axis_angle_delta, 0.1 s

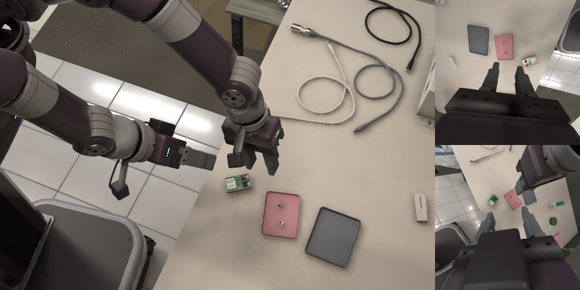R 484 80 222, 58 33 -74, 81 -31 50, 60. L 599 118 179, 22 -11 -97, -96 16 -24, 36. Camera 686 -344 1123, -17 45 -88, 96 27 -5

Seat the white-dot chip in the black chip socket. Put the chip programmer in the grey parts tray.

right position: 0.5 1.5 -1.7; rotation: 0.60 0.24 -0.76 14.4
left position: 3.2 -2.9 -0.4; rotation: 0.39 -0.34 -0.86 6.4
